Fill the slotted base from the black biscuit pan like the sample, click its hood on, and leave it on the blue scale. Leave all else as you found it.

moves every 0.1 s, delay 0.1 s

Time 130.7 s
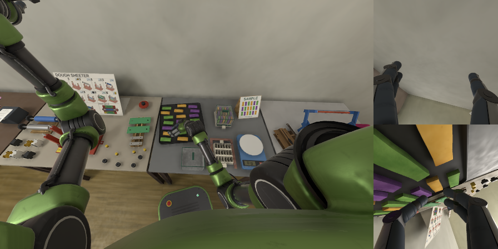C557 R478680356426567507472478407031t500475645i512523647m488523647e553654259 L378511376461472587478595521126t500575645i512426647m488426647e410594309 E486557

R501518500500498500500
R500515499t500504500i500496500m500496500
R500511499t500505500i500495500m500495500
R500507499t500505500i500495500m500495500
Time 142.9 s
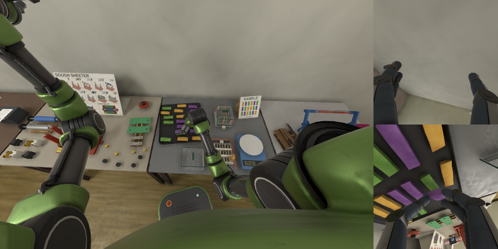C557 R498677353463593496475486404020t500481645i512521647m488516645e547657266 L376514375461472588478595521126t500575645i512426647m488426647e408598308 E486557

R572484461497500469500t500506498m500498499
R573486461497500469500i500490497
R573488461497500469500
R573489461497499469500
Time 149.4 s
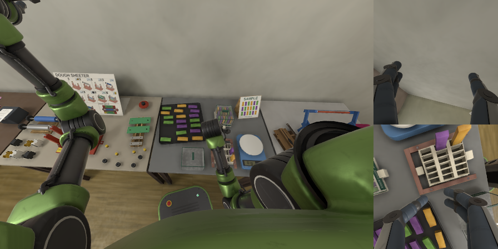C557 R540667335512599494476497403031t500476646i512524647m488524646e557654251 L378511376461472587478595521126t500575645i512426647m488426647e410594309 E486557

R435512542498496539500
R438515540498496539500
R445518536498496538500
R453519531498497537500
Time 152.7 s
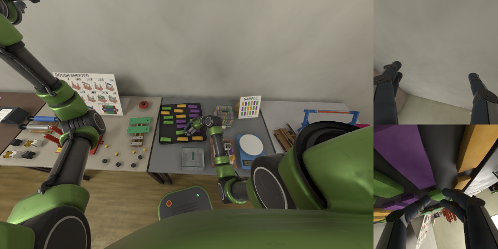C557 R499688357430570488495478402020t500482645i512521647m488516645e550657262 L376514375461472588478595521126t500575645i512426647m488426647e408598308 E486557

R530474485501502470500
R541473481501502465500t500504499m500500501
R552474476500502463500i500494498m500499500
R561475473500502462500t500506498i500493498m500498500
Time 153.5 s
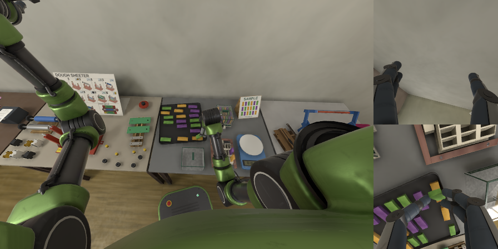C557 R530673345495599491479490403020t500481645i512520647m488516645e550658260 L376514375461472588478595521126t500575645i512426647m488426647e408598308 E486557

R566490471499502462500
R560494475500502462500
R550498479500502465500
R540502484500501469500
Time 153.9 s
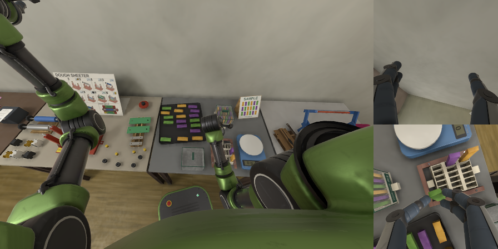C557 R555666337537592490474500403019t500481645i512521647m488515645e555654253 L378511376461472587478595521126t500575645i512426647m488426647e410594309 E486557

R529504489500501475500
R520505493499500482500t500505499
R513504496500500489500t500502500i500493499m500502501
R507503498500500494500t500501500i500494499m500503501
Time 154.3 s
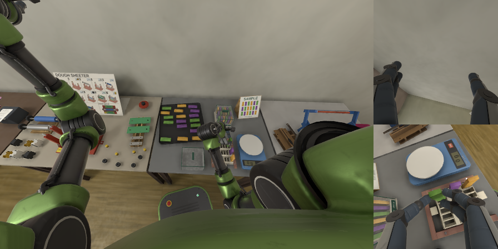C557 R566666333563577490474508404019t500481645i512521647m488515645e558653247 L378511376461472587478595521126t500575645i512426647m488426647e410594309 E486557

Ri500494498
R501501499t500503499
Ri500495498
R501500499
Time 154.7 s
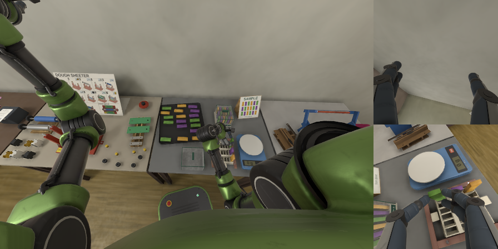C557 R568667333567573490475510404022t500480646i512520647m488518646e559653246 L378511376461472587478595521126t500575645i512426647m488426647e410594309 E486557

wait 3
R500500499
R500502499
R500504499
R501506499
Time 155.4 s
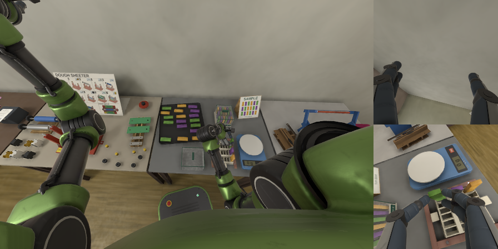C557 R568667333567573490475510404022t500480645i512520647m488518646e559653246 L378511376461472587478595521126t500575645i512426647m488426647e410594309 E486557

R501506499
R501506498501500500500
R500506497503500500500
R500506497503500500500
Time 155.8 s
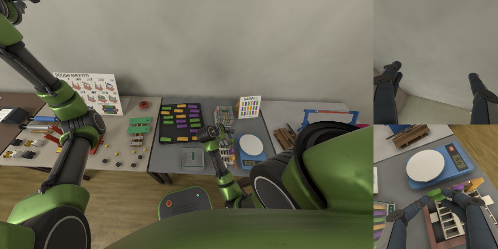C557 R568669333567573490475510404022t500480645i512520647m488518646e559653245 L378511376461472587478595521126t500575645i512426647m488426647e410594309 E486557

R500506497504500500500
R501506497503500500500
R501506497504500500500
R501506497
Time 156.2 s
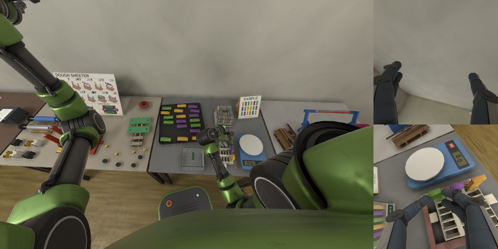C557 R568672332567574493475514404022t500480645i512520647m488518646e561653242 L378511376461472587478595521126t500575645i512426647m488426647e410594309 E486557

R500506497503500500500
R500505497
hold
hold
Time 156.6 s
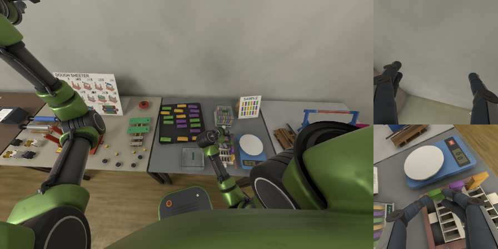C557 R568674331567574495475517405022t500480645i512520647m488518646e562652240 L378511376461472587478595521126t500575645i512426647m488426647e410594309 E486557

hold
Rt500502499i500496499
Rt500501500i500499500
Rt500499500i500501500m500501500
Rt500498500i500502500m500503500
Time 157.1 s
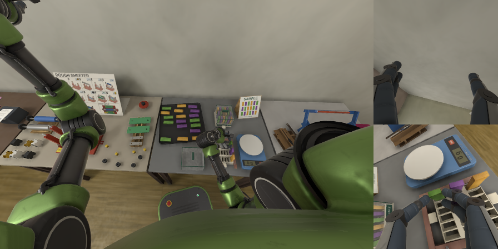C557 R568674331567574495475517405023t500480646i512521647m488518646e562652240 L378511376461472587478595521126t500575645i512426647m488426647e410594309 E486557

Rt500496500i500503500m500504500
hold
hold
Rm500502501
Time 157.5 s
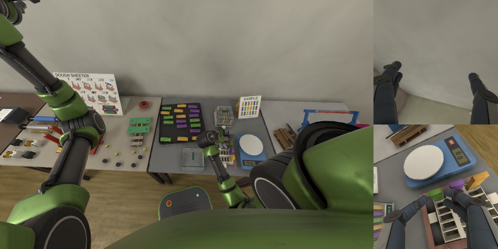C557 R568674331567574495475517405029t500476646i512523647m488522646e562652240 L378511376461472587478595521126t500575645i512426647m488426647e410594309 E486557

R500499499
R497496499m500501500
R494492499500500501500
R490485502500500506500
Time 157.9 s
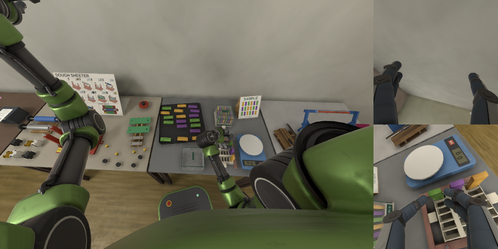C557 R567673331567574495475517405031t500476646i512524647m488523646e562652241 L378511376461472587478595521126t500575645i512426647m488426647e410594309 E486557

R485481504500499513500
R478481511499499522500
R469484517499498528500
R459488526499497533500
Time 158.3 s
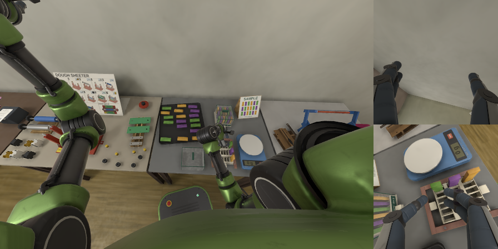C557 R562668334554584495473512404031t500476646i512524647m488523646e560653244 L378511376461472587478595521126t500575645i512426647m488426647e410594309 E486557

R450492532499496536500
R442497538498496538500
R437501542498496538500
R435505545498497538500
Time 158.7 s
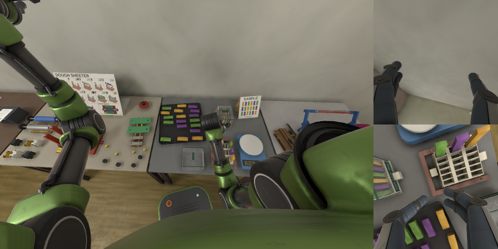C557 R544666344517598495475499403031t500476646i512524647m488523646e554654257 L378511376461472587478595521126t500575645i512426647m488426647e410594309 E486557

R434508545499497538500
R436512544499497539500
R439515543499497539500
R446517539499497538500
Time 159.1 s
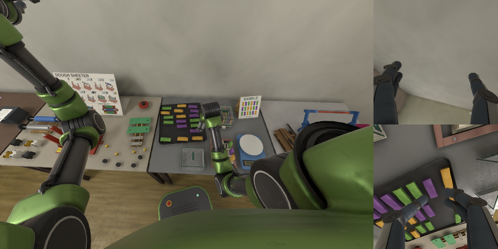C557 R519673357475596492481487403031t500476646i512524647m488523646e548657268 L376514375461472588478595521126t500575645i512426647m488426647e408598308 E486557

R453519533499498537500
R464519525499498533500
R475518518499499528500
R485516511500499521500
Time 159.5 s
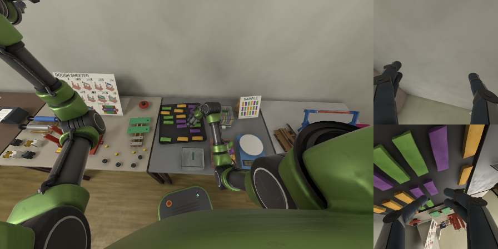C557 R503678368439579489491479403031t500476646i512524647m488523646e548655275 L376514375461472588478595521126t500575645i512426647m488426647e408598308 E486557

R492514506500500515500
R497509502500500509500
R499505500
hold
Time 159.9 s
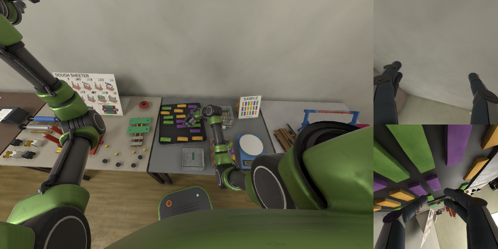C557 R500682371427567488496478403031t500476646i512524647m488523646e549655275 L376514375461472588478595521126t500575645i512426647m488426647e408598308 E486557

hold
hold
R501502499500501500500
R501506498501502500500
R502512498501503500500
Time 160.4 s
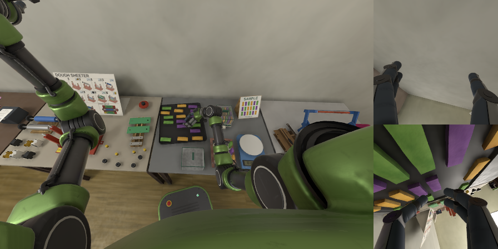C557 R499683371427567488495478403031t500476646i512524647m488523646e549655275 L376514375461472588478595521126t500575645i512426647m488426647e408598308 E486557

R502517497501503500500
R501518498
R501516498t500504500i500495499m500497500
R501511499t500505500i500494499m500496500
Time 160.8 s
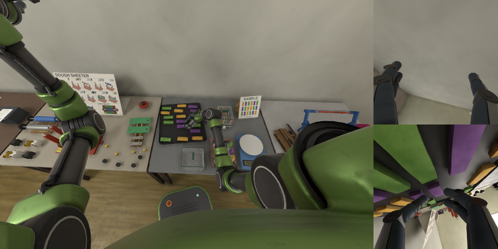C557 R500688370426567491492479403031t500476646i512524647m488523646e550656273 L376514375461472588478595521126t500575645i512426647m488426647e408598308 E486557

R501507499t500505500i500494500m500496500
R500504499t500501500i500499500m500501500
Rt500503499i500497499m500499500
Rt500506498i500494498m500497499
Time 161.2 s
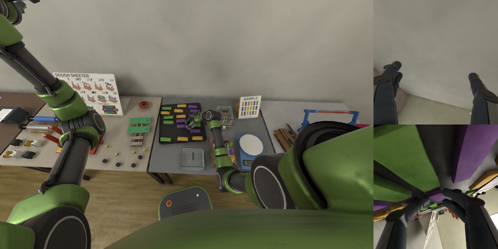C557 R500690371426567491492479403023t500480646i512521647m488520646e550656272 L376514375461472588478595521126t500575645i512426647m488426647e408598308 E486557

Rt500506498i500493498m500495499
Rt500506498i500492498
Rm500497499
R500499498
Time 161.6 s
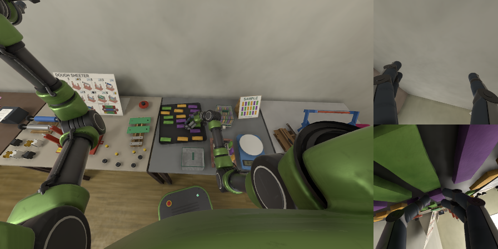C557 R500691371426567492492479403020t500481645i512521647m488516645e550656272 L376514375461472588478595521126t500575645i512426647m488426647e408598308 E486557

R500493499
R503486496499500497500
R508477490500501493500t500504499
R517473480500501485500t500502500i500494498m500502501
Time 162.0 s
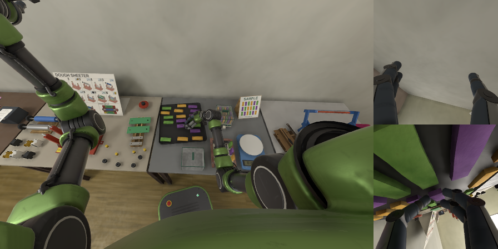C557 R501687370428569491491479403019t500481645i512521647m488515645e549656272 L376514375461472588478595521126t500575645i512426647m488426647e408598308 E486557

R525472469500501477500t500501500m500503501
R534473460499501469500t500502500m500502501
R542475451499501464500t500504499
R548476445499501462500t500505499m500499500
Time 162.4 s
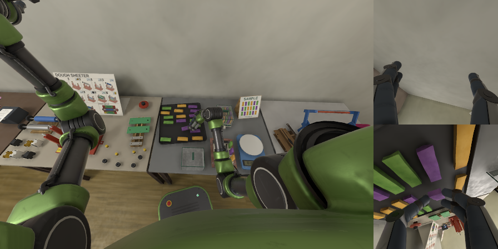C557 R511679358453588492484483403021t500480645i512520647m488517646e550657265 L376514375461472588478595521126t500575645i512426647m488426647e408598308 E486557

R553478440499501462500t500506498i500493498m500498499
R555480438498501463500t500506498
R556482436498501463500t500506498i500492498m500498499
R557485437498501463500t500506498
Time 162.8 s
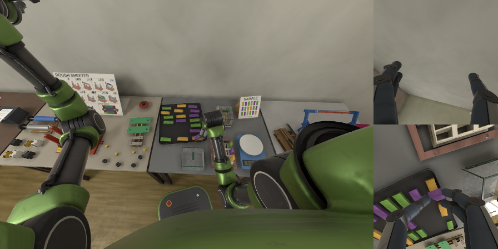C557 R529673338493599492477490403019t500481645i512520647m488515645e552658254 L376514375461472588478595521126t500575645i512426647m488426647e408598308 E486557

R557487438498501462500
R555491442498501461500
R551494447499501461500
R544498456499501463500
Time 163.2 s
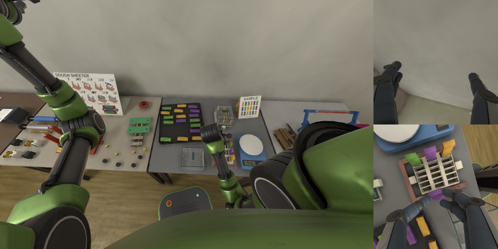C557 R548666323529595491474499404019t500482645i512521647m488515645e560653244 L378511376461472587478595521126t500575645i512426647m488426647e410594309 E486557

R536501467499501468500
R527504478499501474500
R519505486499500481500t500504499
R512505492499500487500t500502500i500493498m500502501
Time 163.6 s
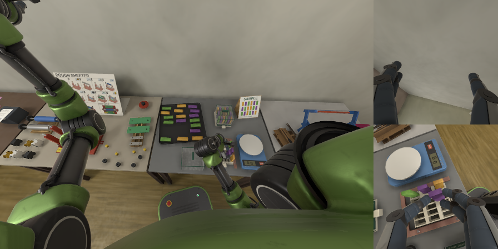C557 R561666313560579490474508404019t500482645i512521647m488515645e570650235 L378511376461472587478595521126t500575645i512426647m488426647e410594310 E486557

Rt500501500i500494498m500503501
R503502498
hold
Rt500503499
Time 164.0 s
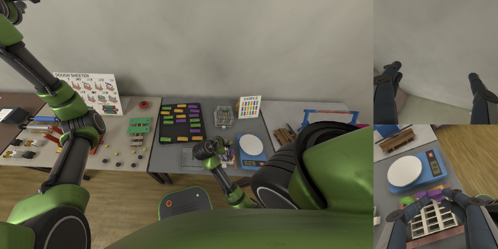C557 R563667311567574489475509404021t500480646i512520646m488517646e572649234 L378511376461472587478595521126t500575645i512426647m488426647e410594309 E486557

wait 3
R501500499
R501501499
R501503498
R500505498
R500506498501499500500
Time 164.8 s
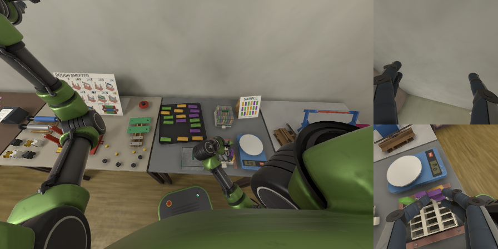C557 R563668311567574489475509404021t500480646i512520646m488517646e572649233 L378511376461472587478595521126t500575645i512426647m488426647e410594309 E486557

R500506499502499500500
R501506498503500500500
R501506497503500500500
R501506496503500500500
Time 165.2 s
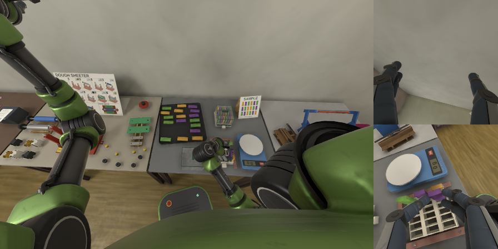C557 R563670311567574491475511404021t500480646i512520646m488517646e573649233 L378511376461472587478595521126t500575645i512426647m488426647e410594309 E486557

R500506497503500500500
R500506497504500500500
R500506497
R500506497503500500500
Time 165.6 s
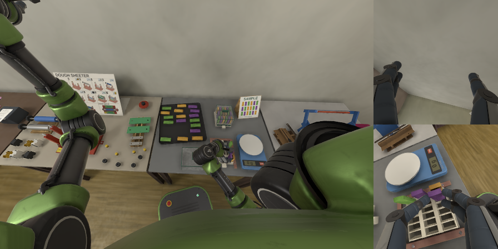C557 R563672310567574494475515404021t500480645i512520646m488517646e575648231 L378511376461472587478595521126t500575645i512426647m488426647e410594309 E486557

R501505498
hold
hold
R500500499
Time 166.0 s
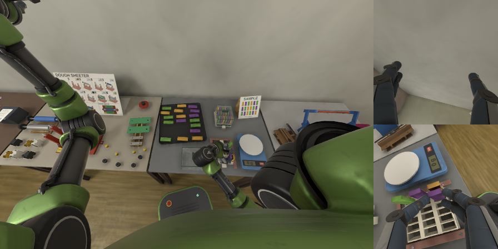C557 R563673310567574496475517405021t500480645i512520646m488517646e577647230 L378511376461472587478595521126t500575645i512426647m488426647e410594309 E486557

hold
R500500499
Rt500502499i500496499
Rt500501500i500499500
Rt500499500i500501500m500501500
Rt500498500i500502500m500503500
